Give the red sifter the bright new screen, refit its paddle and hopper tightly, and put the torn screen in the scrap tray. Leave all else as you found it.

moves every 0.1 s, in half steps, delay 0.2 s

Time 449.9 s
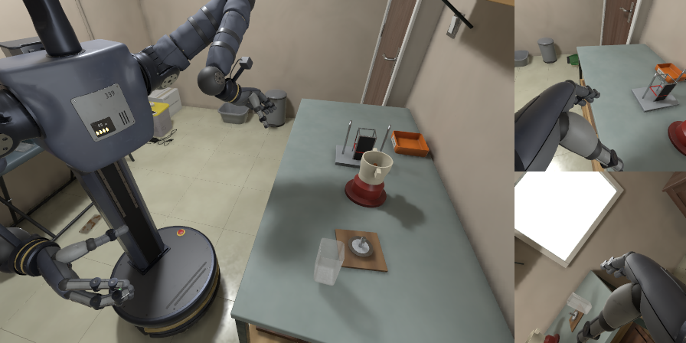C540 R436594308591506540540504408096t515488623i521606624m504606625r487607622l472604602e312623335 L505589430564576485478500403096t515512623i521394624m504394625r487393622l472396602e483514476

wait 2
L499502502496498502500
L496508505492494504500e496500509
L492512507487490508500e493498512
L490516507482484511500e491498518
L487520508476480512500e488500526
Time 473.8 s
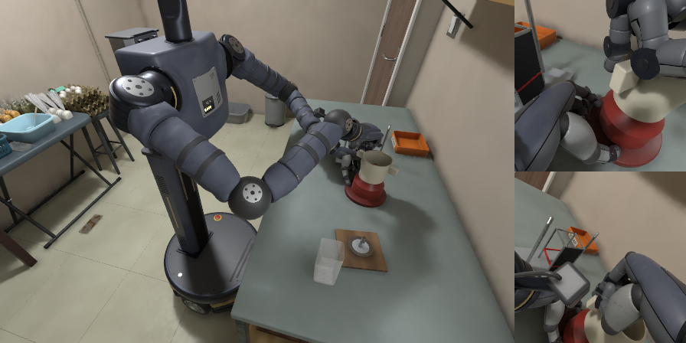C540 R579613414530594516582466547000t521544580i517549625m506544575r490540566l478539560e490594340 L585644413522570432404501471047t517496624i517412626m506456572r490459564l478460558e529604515

R516502405e473474450
R549500411i500498499 Lm500500501
R575500433i500498499
R591500461 Ll501500501
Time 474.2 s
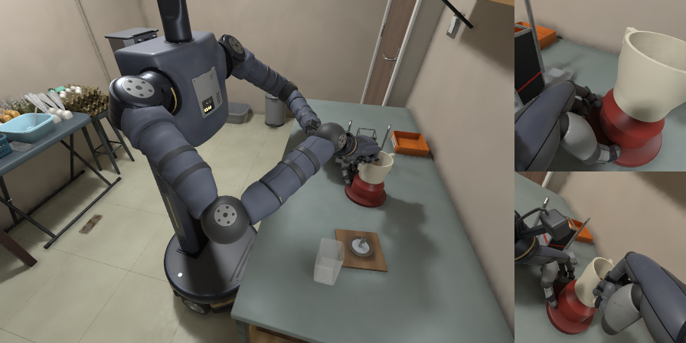C540 R574613395529594516582467547000t521544580i517552626m506544575r490540566l478539560e480592326 L585644413522570432404501471047t517496624i516412626m506456572r490459564l478460558e529604516

R599500494
R595502526i499503501
R579502559
R555502581
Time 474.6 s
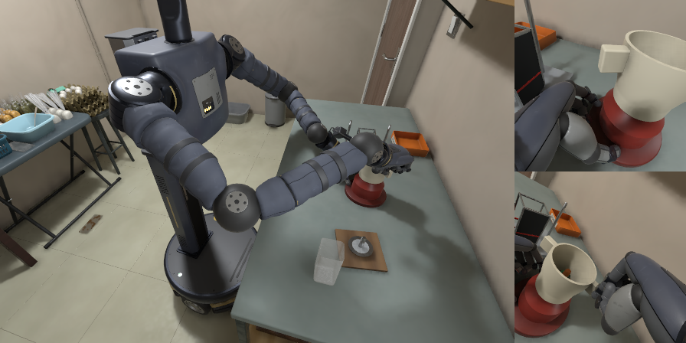C540 R592612386529594517582467547000t521544580i518546624m506544575r490540566l478539560e488587332 L585644413522570432404501471047t517496624i516412626m506457573r490459565l479460559e529604516

R524502592i499503501
R491502596
R459500585e500510507
R432502564
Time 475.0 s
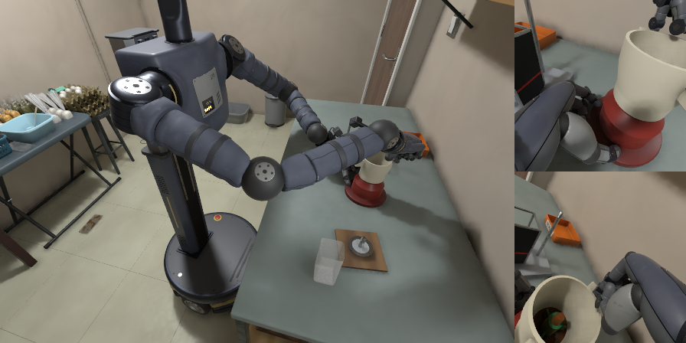C540 R603612402528594516582467547000t521544580i517548625m506544575r490540566l478539560e499584348 L585644413522570432404501471047t517496624i516412626m506457573r490459565l479460559e529604515

R415502534
R408502504502500501500
R413502470
R425502439i500498499
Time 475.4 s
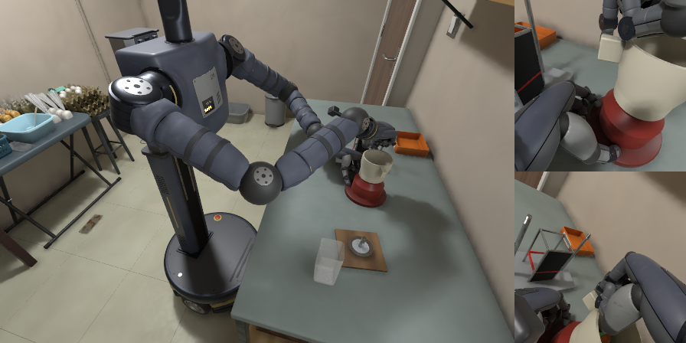C540 R590612417529594516582467547000t521544580i517550625m506544575r490540566l478539560e496588346 L585644413522570432404501471047t517496624i516412626m506457573r490459565l479460559e529604515

R452502417
R482502404e452486434
R515502406i501496498e470474450
R547500413i500497499
